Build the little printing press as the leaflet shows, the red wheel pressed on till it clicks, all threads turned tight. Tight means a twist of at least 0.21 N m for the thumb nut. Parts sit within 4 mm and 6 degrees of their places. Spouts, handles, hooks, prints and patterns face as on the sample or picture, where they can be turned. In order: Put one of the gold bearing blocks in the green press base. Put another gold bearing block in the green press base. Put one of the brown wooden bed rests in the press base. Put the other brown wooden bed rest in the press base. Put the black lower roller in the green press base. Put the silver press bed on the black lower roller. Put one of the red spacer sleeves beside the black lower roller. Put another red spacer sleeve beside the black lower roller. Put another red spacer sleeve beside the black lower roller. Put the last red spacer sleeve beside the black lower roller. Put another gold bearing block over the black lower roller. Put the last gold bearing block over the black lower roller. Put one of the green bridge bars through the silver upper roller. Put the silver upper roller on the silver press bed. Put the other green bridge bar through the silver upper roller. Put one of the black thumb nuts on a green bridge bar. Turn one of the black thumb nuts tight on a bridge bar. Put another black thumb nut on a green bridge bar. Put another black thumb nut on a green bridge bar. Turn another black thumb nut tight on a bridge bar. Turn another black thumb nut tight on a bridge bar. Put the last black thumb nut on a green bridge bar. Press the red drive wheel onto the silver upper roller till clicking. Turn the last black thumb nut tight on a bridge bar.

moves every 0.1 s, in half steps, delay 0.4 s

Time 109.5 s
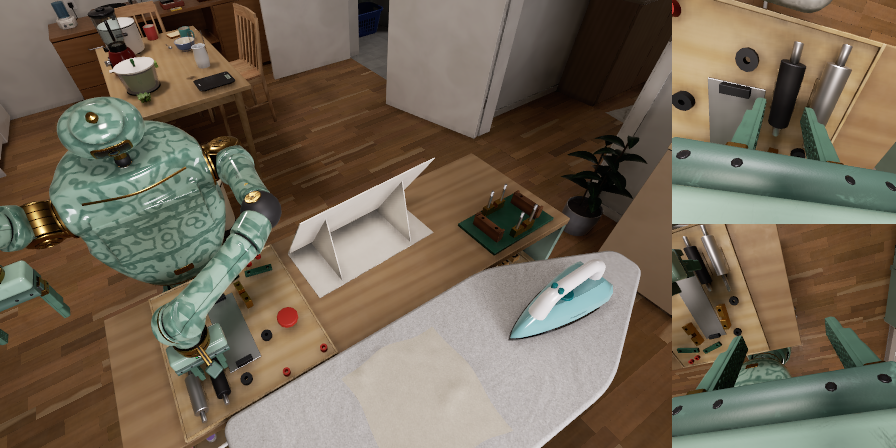C546 R362642336500600500413500451089e294606355 L420708339500600500413499450041e451647405

L500520502498500500500
L500514500
hold
hold
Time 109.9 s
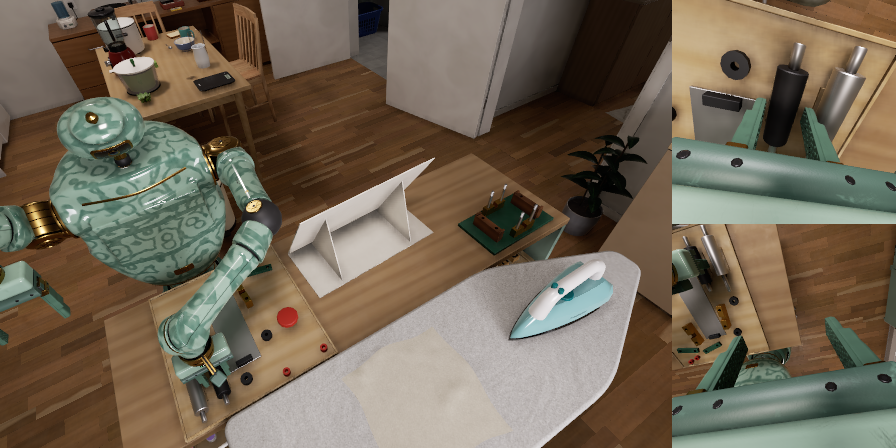C546 R362642336500600500413500451089e294606355 L420717339500600500413500450041e451651404

L498498502500500498460
hold
L500500502500500500500
hold
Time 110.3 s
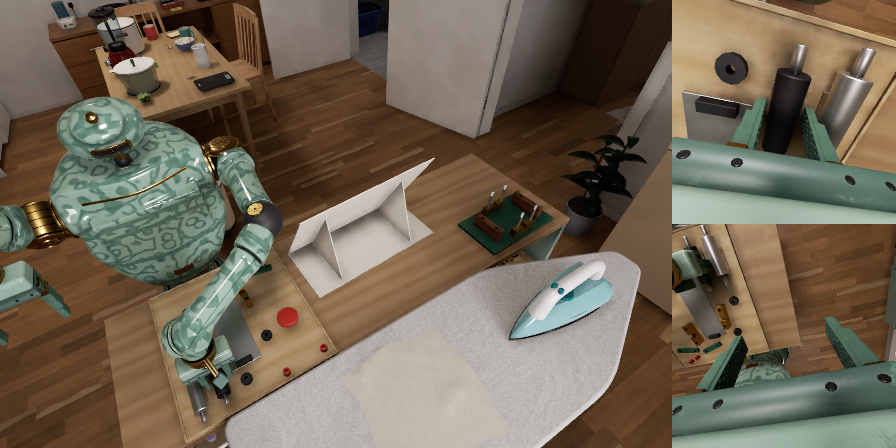C546 R362642336500600500413500451089e294606355 L420719339500600499413499450041e452653404

hold
hold
L500484500
R502500502 L500464500
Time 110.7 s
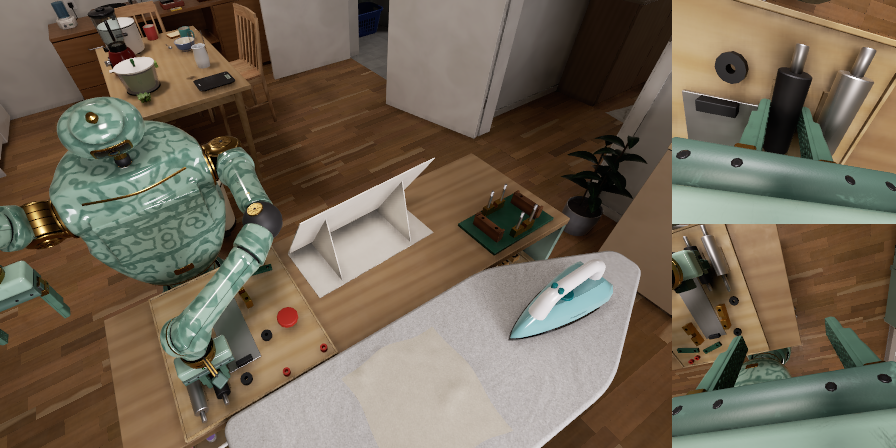C546 R362642336500600500413500451089e294606355 L420719339500600499413500450031e451653404

R511504511 L498432500
R527514521 L498404504
R552528537 L500388502
R574538548 L504390504
R585544555 L517398517500498500500
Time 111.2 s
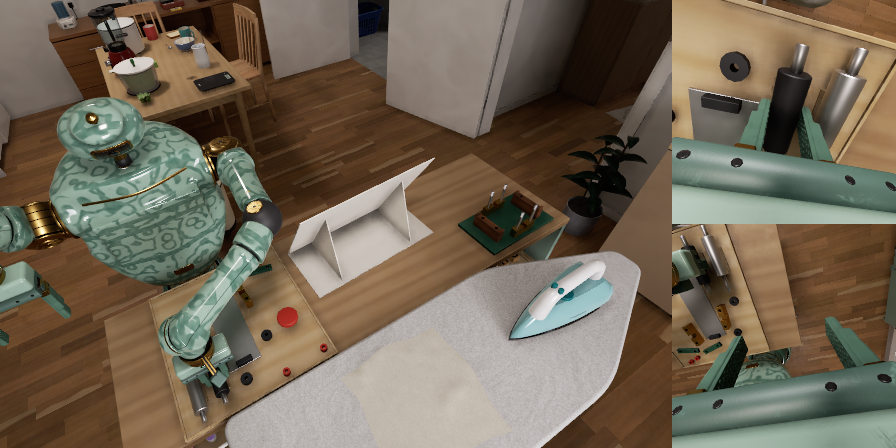C546 R362643336500600500413500451089e294606355 L420715339500600499413500450031e451651404

R587546557 L534404530
R587544559 L550416543
R587544557 L559426551
R589546557 L567436556
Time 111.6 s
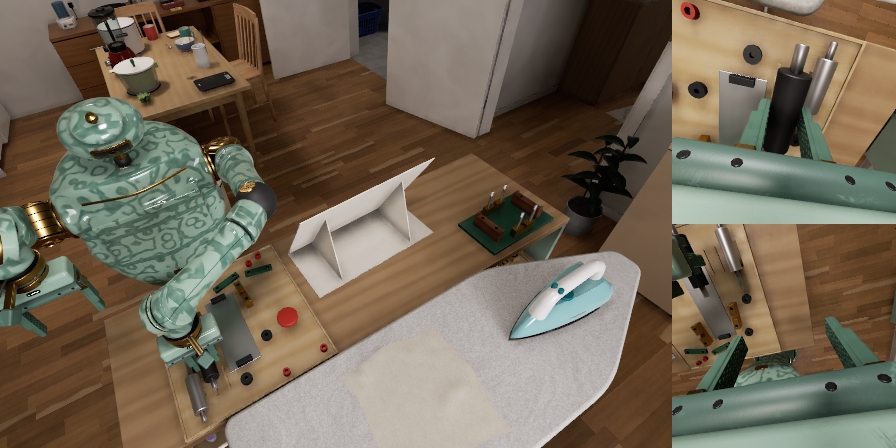C546 R375649343499600500413500451089e302608352 L421693339500600499413500450031e451639406

R589546557 L571440558502498500500
R587548557 L571442560
R585552555498500498500 L571442560
R583558555 L571442560500498500500
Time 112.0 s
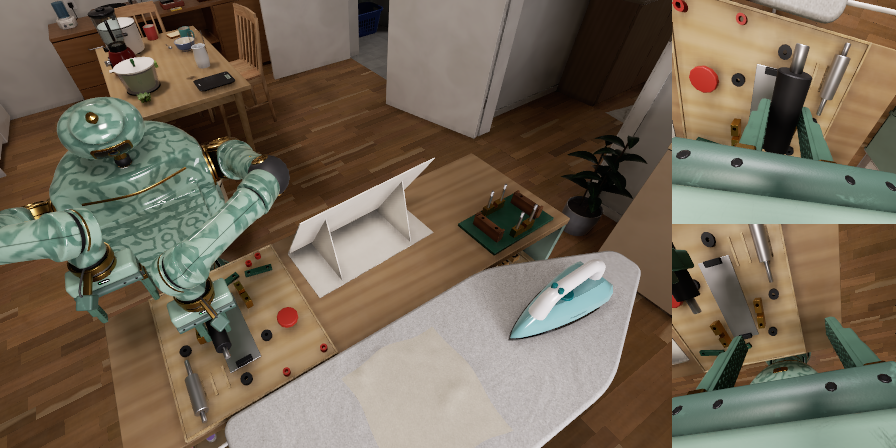C546 R393659355499600500413500451089e319610350 L432677348500600499414500450031e458628415

R576564548 L571442560
R552576533 L571444560
R529586520 L571442560
R512572509 L571442560
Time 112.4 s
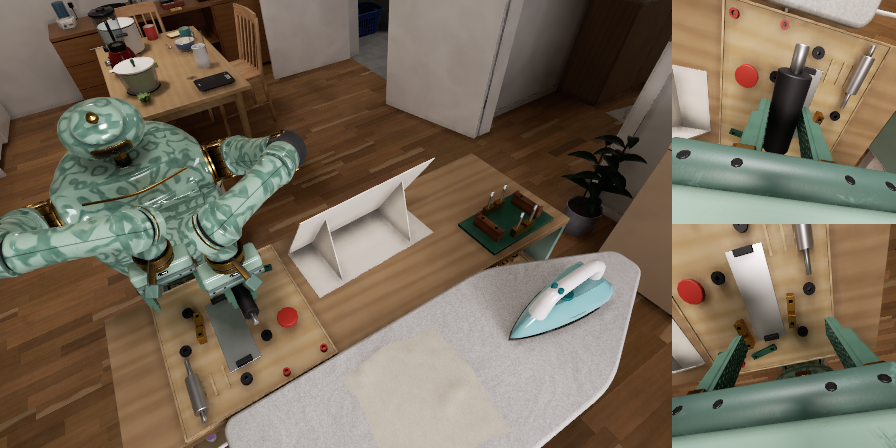C546 R412670367499600500413499451089e338615352 L447665360500600499414500449031e468621428

R502548504500500498500 L569444558500498500500
R498526502 L565448554
R498512500 L559452549
L544464536
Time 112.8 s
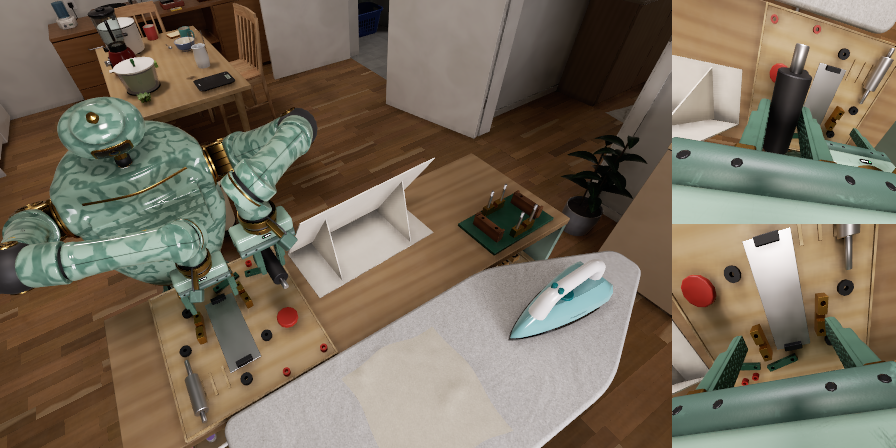C546 R422687373499600500413500451089e351624354 L463654373500600499414500448031e474616442

L525478521
L511488511
hold
hold
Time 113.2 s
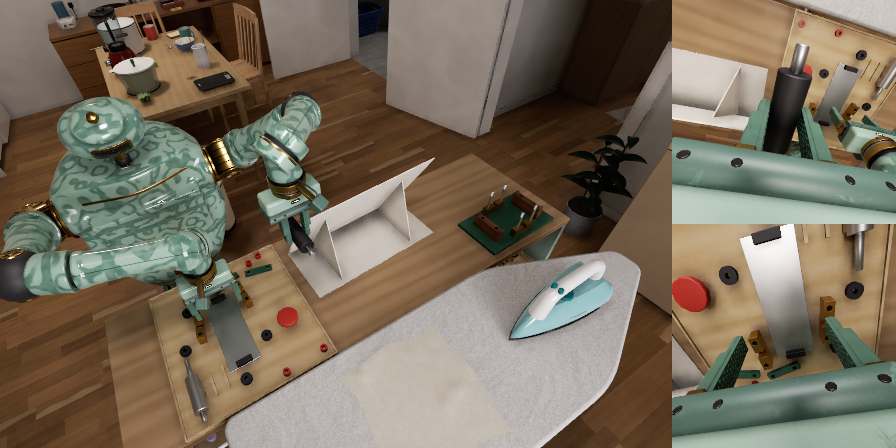C546 R422692373500600500413500451089e352629353 L477643384500600499415499447031e476611454

hold
R498514506
R498530508
R498550508
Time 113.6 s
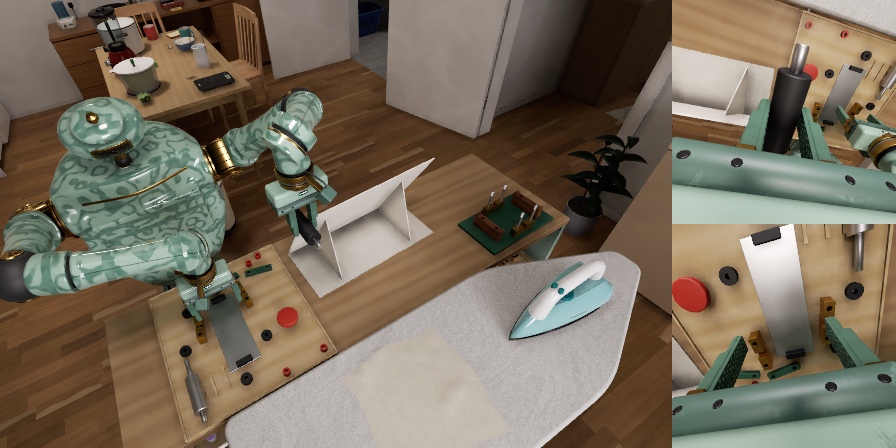C546 R422692373500600500413500451089e352629353 L479642385500600500415500447031e476610455

R498564504
R496570502
R498570502
R498566502
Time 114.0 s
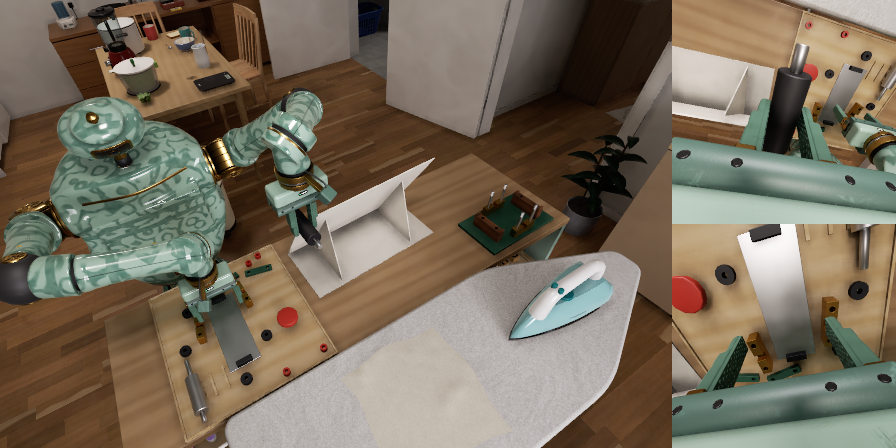C546 R422696374500600500413500451089e352630353 L479642385500600500415500447031e476610455

R498556502
R498540502
R498522500
R500508500
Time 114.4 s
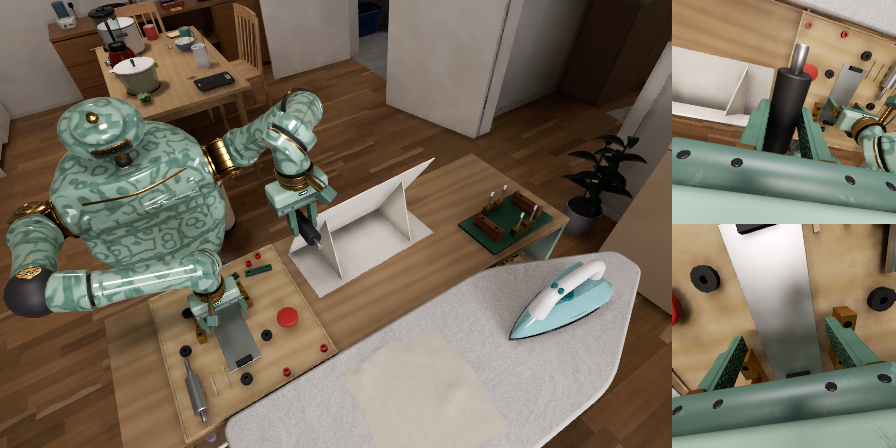C546 R422711374500600500413500451089e354639351 L479642385500600500415500447031e476610455

hold
hold
R498498502
hold
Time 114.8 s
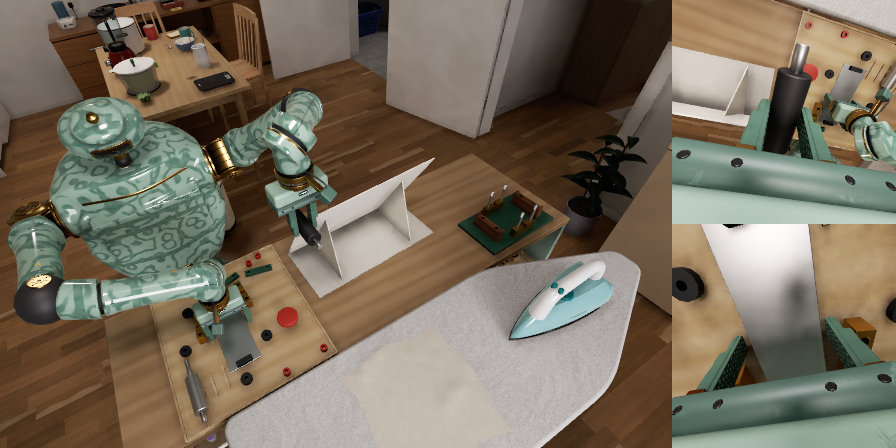C546 R422719374500600500413500451089e355644350 L479642385500600500415500447031e476610455

R498502502
R498506502
R498508500
R498498502
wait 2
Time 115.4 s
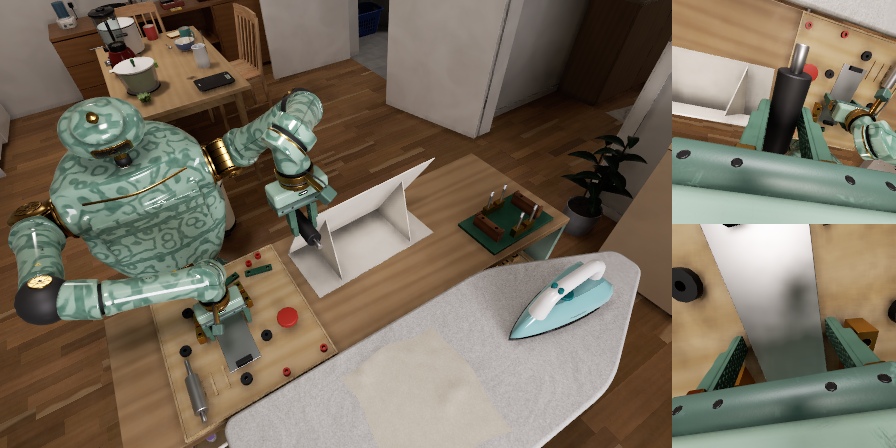C546 R422720374500600500413500451089e355645350 L479642385500600500415500447031e476610455

hold
hold
hold
R500498500500500500460
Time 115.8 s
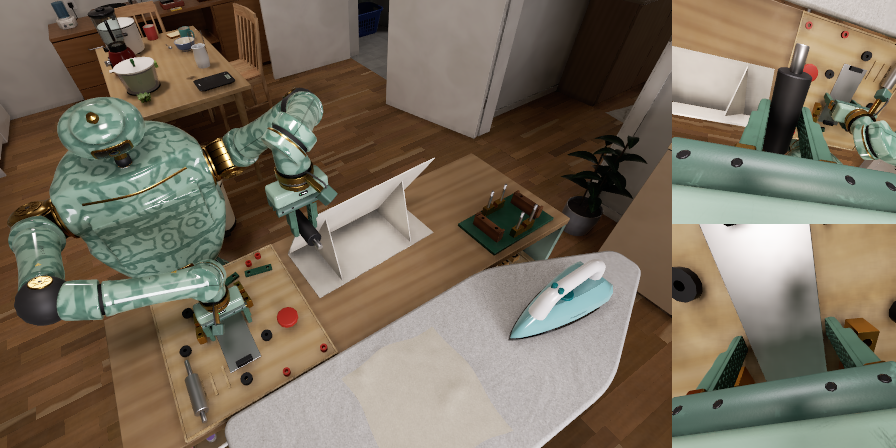C546 R422720374500600500413500451089e355645350 L479643385500600500415500447031e476610455

R498498500500498500460
R498500500500498500460
R498500500500500500490
R500500502500500500490
R500500502500500500490
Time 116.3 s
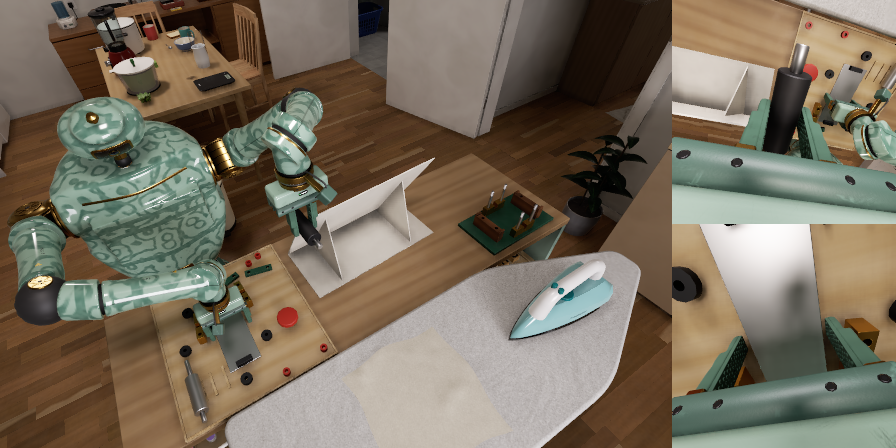C546 R422720374500600500413500451079e355645350 L479643385500600500415500447031e476610455

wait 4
R498484500
R498464500
R500434500
R500408502500502498500
R500394502500512498500
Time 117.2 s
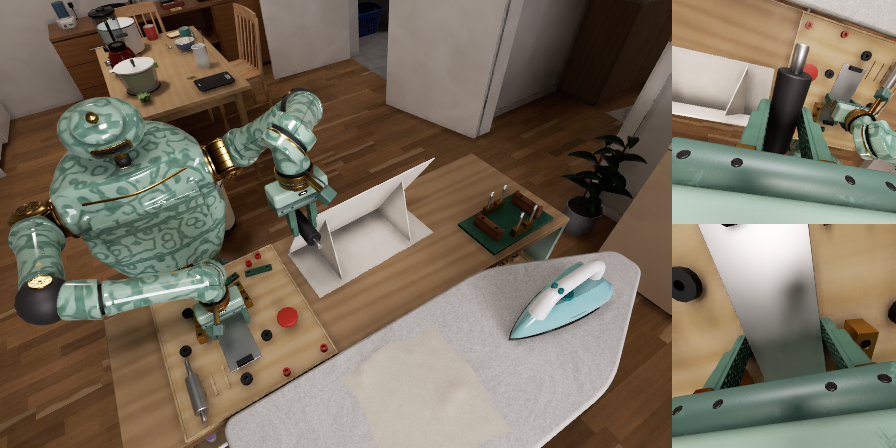C546 R422720374500600500413500450079e355645350 L479642385500600500415500447031e476610455

R496392498500520500500
R483398485500524500500
R468408470500526500500
R452418455500526500500
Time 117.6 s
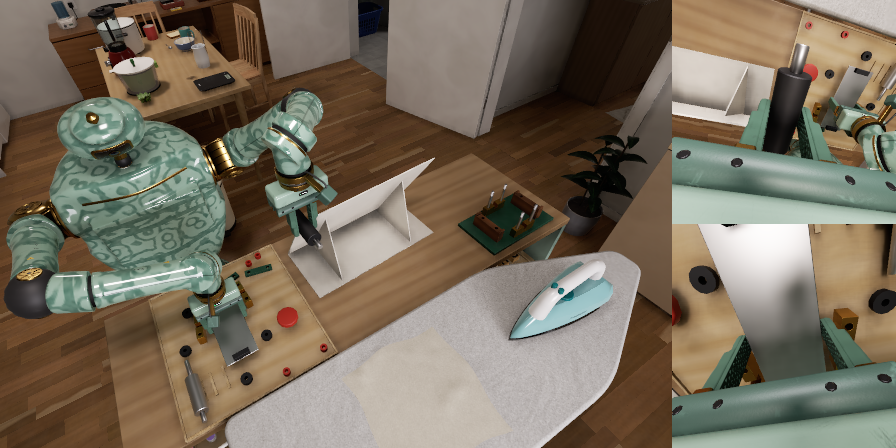C546 R422708374500600501413501451079e354638351 L479643385500600500415500447031e476610455

R443428447500524500500
R437434441500524500500
R435440438500522502500
R433444436500522502500
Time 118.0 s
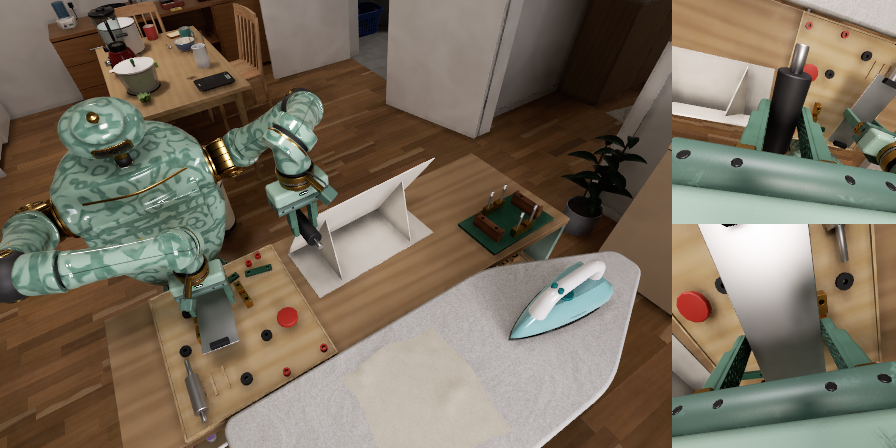C546 R418686371501600501406501466079e347626351 L479643385500600500415500447031e476610455

R431446434498522502500
R431446434498522500500
R431444436500522500500
R431446436500520502500
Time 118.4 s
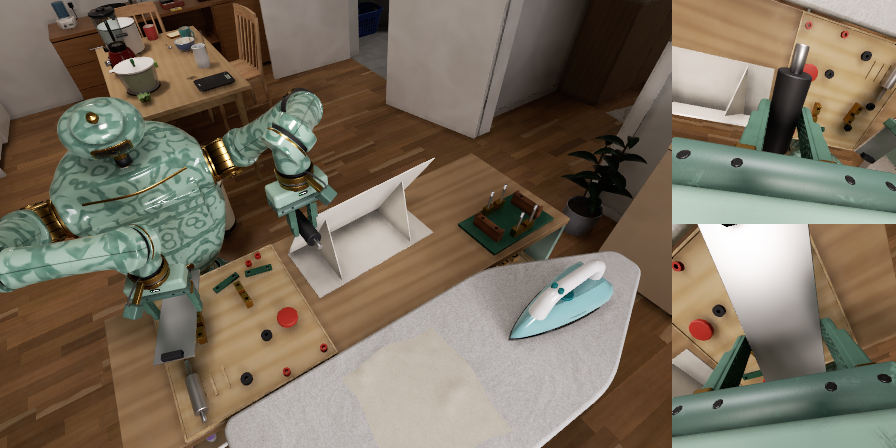C546 R406672358501600501401501483079e333618348 L479643385500600500415500447031e476610455

R433446434498520502500
R434444432498522500500
R433444434500522500500
R435450440500520502500
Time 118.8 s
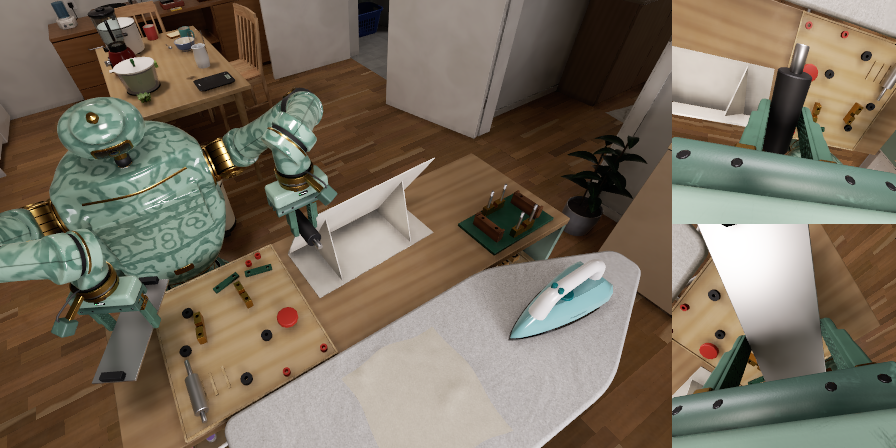C546 R392661345501600501400501499079e319614348 L479643385500600500415500447031e476610455

R443456447498518502500
R460468462498512502500
R475478475498508500500
R487490487
